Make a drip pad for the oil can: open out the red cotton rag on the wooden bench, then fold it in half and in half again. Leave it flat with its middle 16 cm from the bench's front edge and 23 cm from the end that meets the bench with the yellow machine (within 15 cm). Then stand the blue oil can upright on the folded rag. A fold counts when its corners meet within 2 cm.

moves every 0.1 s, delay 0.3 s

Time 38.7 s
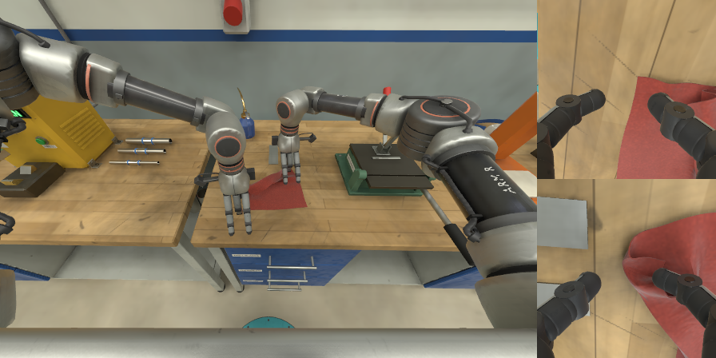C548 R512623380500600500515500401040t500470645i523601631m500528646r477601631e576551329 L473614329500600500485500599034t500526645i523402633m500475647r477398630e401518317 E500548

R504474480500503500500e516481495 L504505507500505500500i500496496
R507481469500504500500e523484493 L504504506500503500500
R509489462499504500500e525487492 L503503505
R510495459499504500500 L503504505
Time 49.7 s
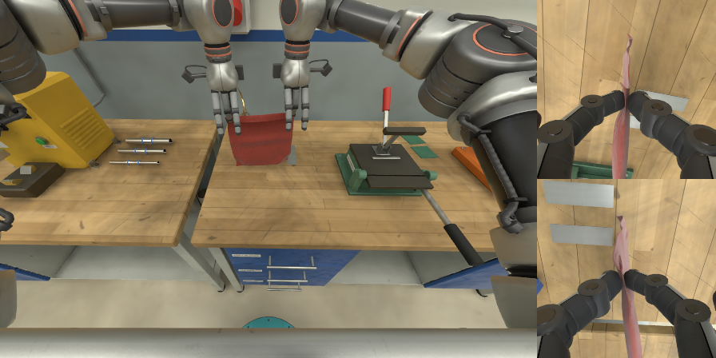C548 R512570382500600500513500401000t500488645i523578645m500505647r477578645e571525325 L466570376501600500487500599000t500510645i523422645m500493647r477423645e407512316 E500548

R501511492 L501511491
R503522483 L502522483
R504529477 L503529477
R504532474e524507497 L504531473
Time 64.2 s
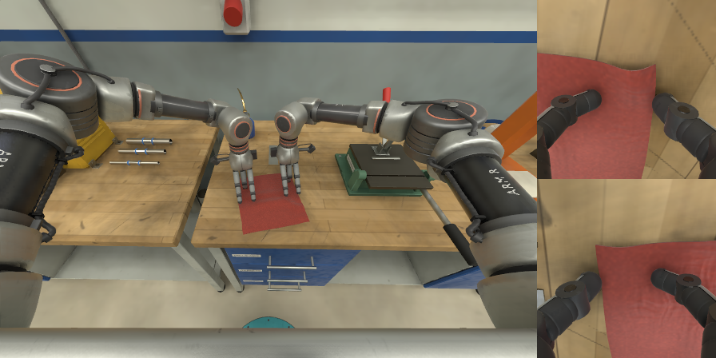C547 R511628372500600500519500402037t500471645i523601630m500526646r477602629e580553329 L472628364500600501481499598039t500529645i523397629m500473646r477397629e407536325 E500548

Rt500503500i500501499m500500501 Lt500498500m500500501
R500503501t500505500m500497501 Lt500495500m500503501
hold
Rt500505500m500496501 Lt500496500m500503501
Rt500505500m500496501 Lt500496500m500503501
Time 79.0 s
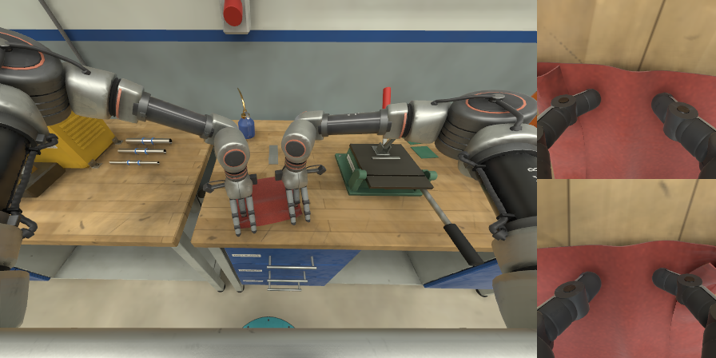C548 R515628344501600500521500402039t500471645i523602629m500528646r477602629e592547325 L474628335500600499479501598039t500529645i523398629m500472646r477398629e403527321 E500548

Rm500501501
R500503501t500502500m500499501 Lt500498500m500501501
Rt500504500m500497501 Lt500495500m500503501
hold
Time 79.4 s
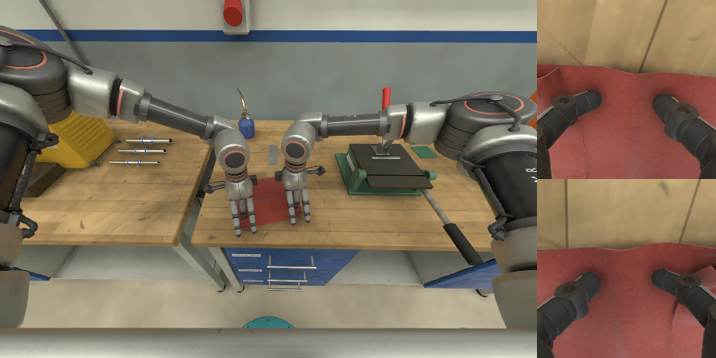C547 R514628344501600501521501402038t500471645i523602629m500527646r477602629e592548325 L474628335500600500479500598039t500530645i523398629m500473646r477398629e404526322 E500548

Rt500504501m500496501 Lm500503501
Rt500504500m500496500 Lt500495500m500504501
Rt500504500
Rt500505500m500496500 Lt500496500m500504501
Lt500496500m500504500
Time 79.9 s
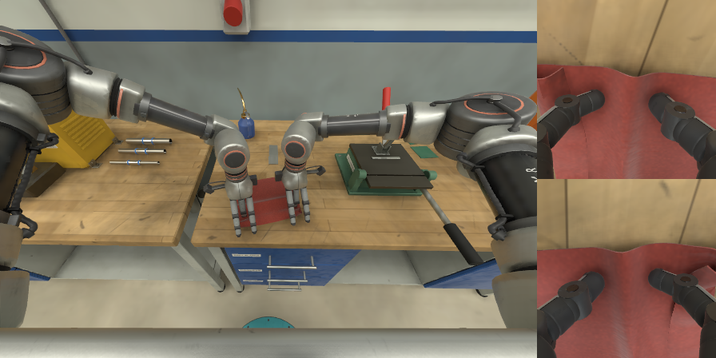C547 R514628344501600501521500402032t500474645i523602629m500524646r477602629e592548326 L474628335500600500479500598033t500526645i523398629m500476646r477398629e404526322 E500548

Rt500504500m500497501 Lt500496500
Rt500504501m500497501 Lt500496500m500503501
Rt500504501m500497501 Lt500496500m500503501
Rt500504500m500496500 Lt500496500m500503501
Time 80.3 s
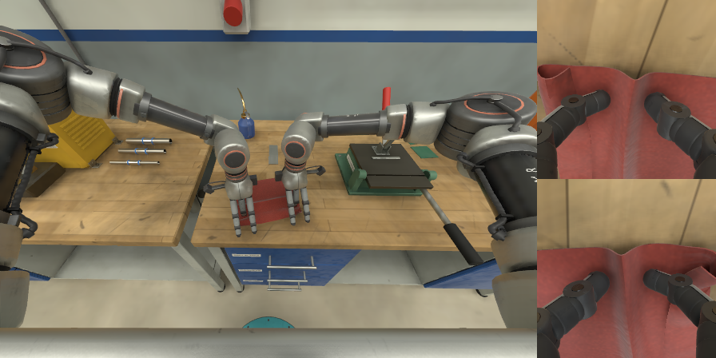C547 R514628344500600501521501402024t500478645i523602629m500520646r477602629e592548325 L474628335500600500479500598025t500523645i523398629m500480646r477398629e404526322 E500548

R501504501t500505500m500496500 Lt500496500m500503501
Rt500505500m500496500 Lt500496500m500503501
Rm500496500 Lt500496501m500503501
Rt500504501m500496501 Lt500496501m500503501
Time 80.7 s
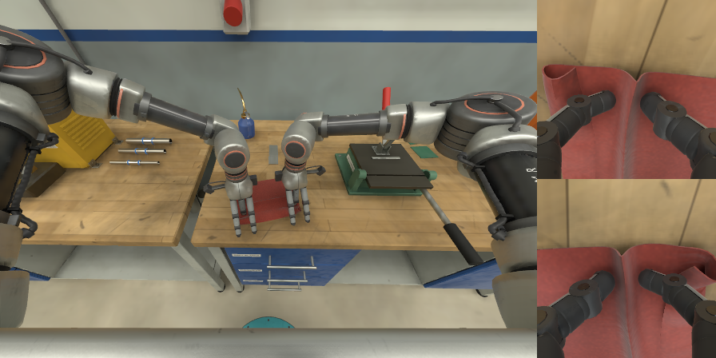C547 R514628344500600501521501402016t500482645i523602629m500516646r477602629e592548326 L474628335500600500479500598018t500520645i523398629m500485646r477398629e404526322 E500548

Rt500504501 L500504501t500496500m500504501
Rt500504501m500496501 Lt500494500m500504501
Rt500504500m500496500 Lm500504500
Rt500505500m500495500 Lt500495500m500504500
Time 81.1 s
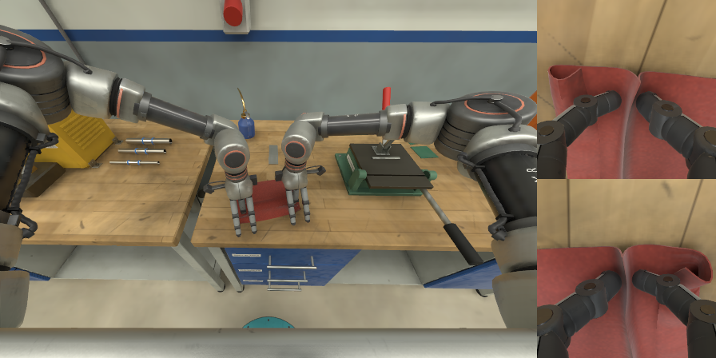C547 R514628345500600501521501402006t500487644i523602629m500511646r477602629e592548325 L474628335500600500479500598010t500517645i523398629m500489646r477398629e404526322 E500548

Rt500500499m500495500 Lt500495500m500504501
Rt500503499m500495498 Lt500495500
Rt500509496i500496503m500488494r500498502 Lt500494499m500500501
Rt500514494i500494505m500482491r500494505 Lm500505498
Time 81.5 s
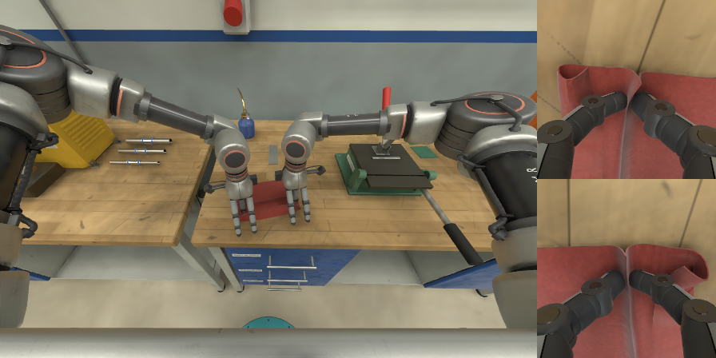C547 R514628345500600501521501402001t500490645i523602629m500509647r477602629e592548325 L474628335500600500479500598001t500512645i523398629m500494646r477398629e404526322 E500548

Rt500515494i500494505m500480490r500492506 Lt500489496i500504503m500513494r500504504
Rt500514494i500494505r500493506 Lt500485493i500506505m500520490r500506505
Ri500494505r500494505 Lt500484493i500506505m500521489
Ri500493505r500493504 Li500506505m500521489r500506505
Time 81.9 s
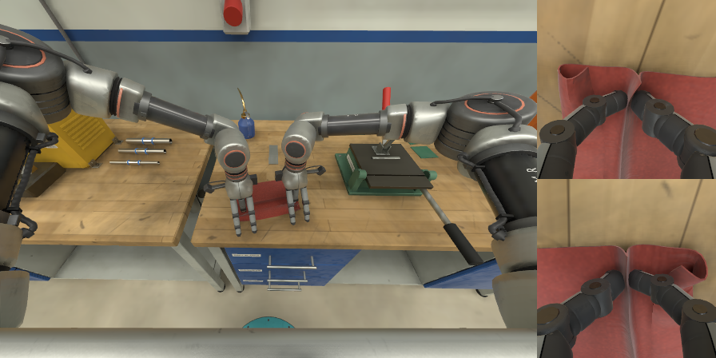C547 R514628345500600501521501402000t500490645i523599632m500508646r477599632e592548325 L474627335500600500479500598000t500512646i523398629m500494647r477398629e404526322 E500548

Ri500493504 Li500506505r500506505
Ri500493504 Li500507505r500507505
Ri500493504 Li500507504r500507505
Ri500493504 Li500507504
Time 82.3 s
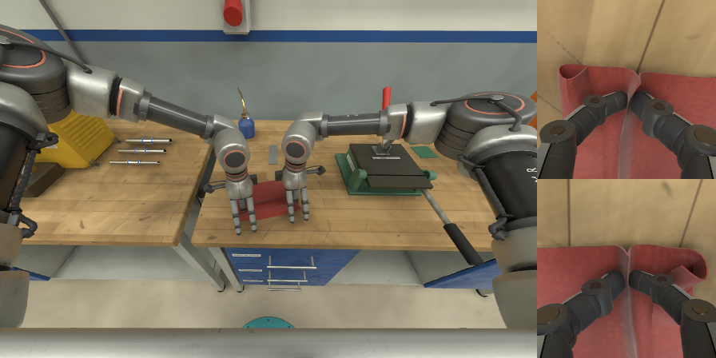C547 R514628345500600501521501402000t500491645i523592638m500508646r477590639e592548325 L474627335500600500479500598000t500511646i523405635m500494647r477404635e404526322 E500548

Ri500493504 Li500507504r500504503
Ri500494503 Li500507504r500503502
Li500507504r500501501
Ri500497501 Li500507503r500499499
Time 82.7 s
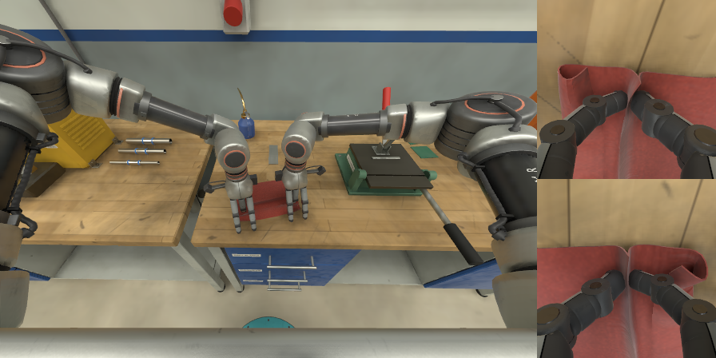C547 R514628345500600501521501402000t500491645i523583643m500508646r477584643e592548325 L474627335500600500479500598000t500511646i523413640m500494647r477411640e404526322 E500548

hold
hold
Lr500502501
Lr500504502
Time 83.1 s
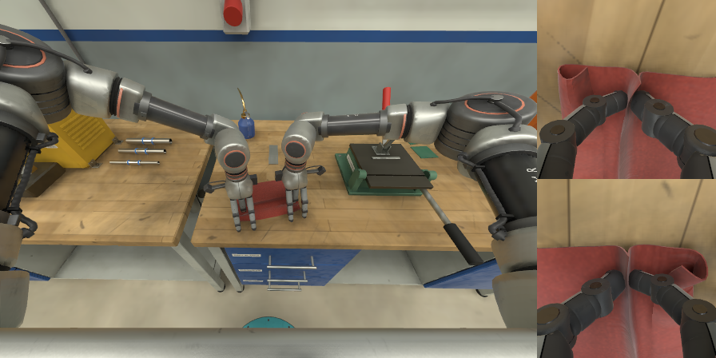C547 R514628345500600501521501402000t500491645i523578645m500508646r477584643e592548325 L474627335500600500479500598000t500511646i523421644m500494647r477413641e404526322 E500548

hold
Lr500504502
Lr500504502
Lr500504502
R500503500 L499503500
R501495500 L499496500r500503501
R501485499 L499486499t500485493
R501473498 L500474498500499500500r500502501
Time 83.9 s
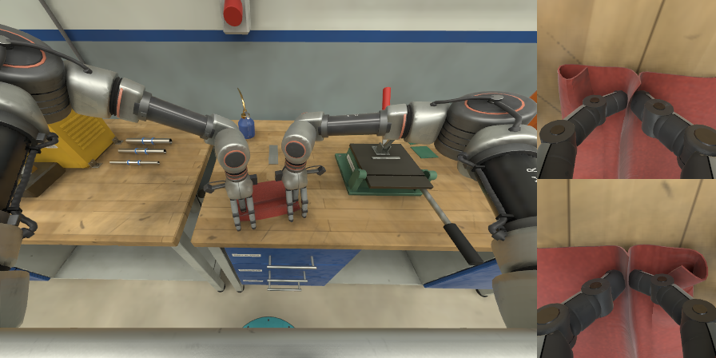C547 R514628345500600501521501402000t500491645i523578645m500508646r477584643e592548325 L474627335500600500479500598000t500511646i523423645m500494647r477419644e404526322 E500548

R502466496 L500466496
R504463495500498500500e507477494 L501462493500498500500r500501500
R505463495499496500500 L503462490500497500500r500501500
R506465493499495500500 L506465486499496500500
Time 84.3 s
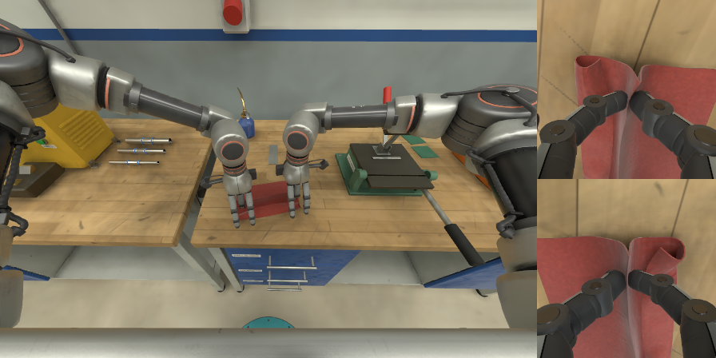C548 R515619343500600501521500402000t500491645i523578645m500508647r477584643e593544324 L474619334500600500478500598000t500511646i523423645m500494647r477421645e403523319 E500548

R508469489500495500500 L509469481499495500500
R511477483500494500500 L512477473500494501500
R513487478500494500500 L514487467500493501500
R512494477500495500500 L514494468499494500500e515484496
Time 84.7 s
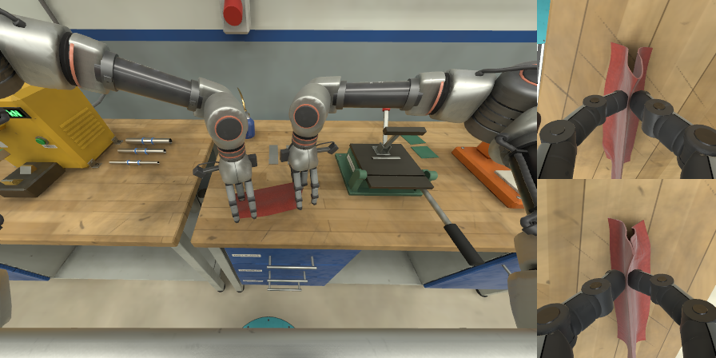C548 R517603340500600500527500404000t500491645i523578645m500508647r477584643e597536321 L476603329501600500473500596000t500511646i523423645m500494647r477422645e400514314 E500548

R510498479499496499500 L512498473499496500500
R506500488499497499500 L506500484
hold
hold
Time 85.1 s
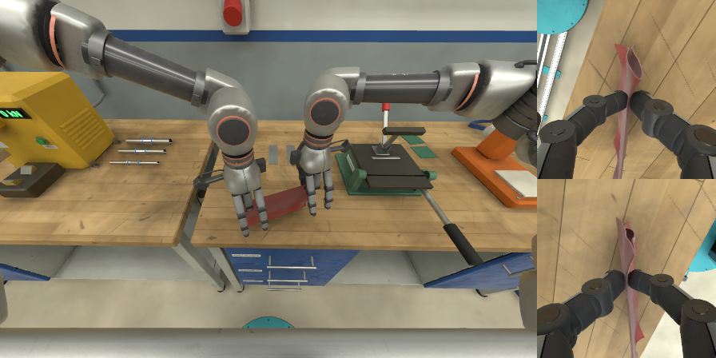C548 R522598331500600501535501406000t500491645i523578645m500508647r477584643e603532318 L482598316500600500465500594000t500511646i523423645m500494647r477422645e405506312 E500548

hold
hold
R501501500
hold
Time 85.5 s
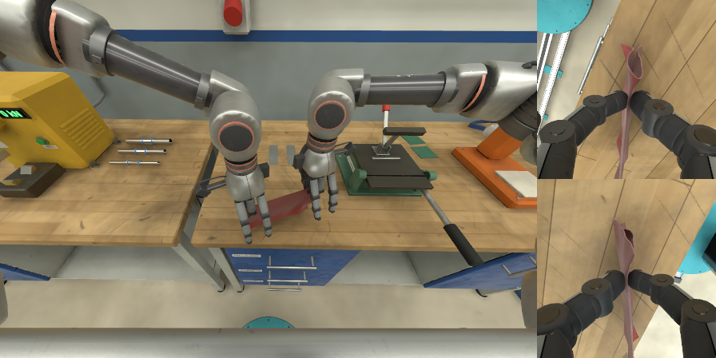C548 R523598329500600500537500407000t500491645i523578645m500508647r477584643e605532316 L483598313500600500464500593000t500511646i523423645m500494647r477422645e408504311 E500548

hold
hold
hold
hold
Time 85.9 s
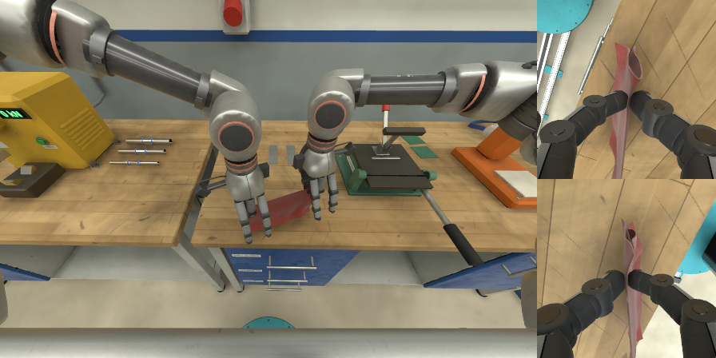C548 R523598329500600500537500407000t500491645i523578645m500508647r477584643e605532317 L483598313500600500464500593000t500511646i523423645m500494647r477422645e408504311 E500548

hold
hold
hold
hold
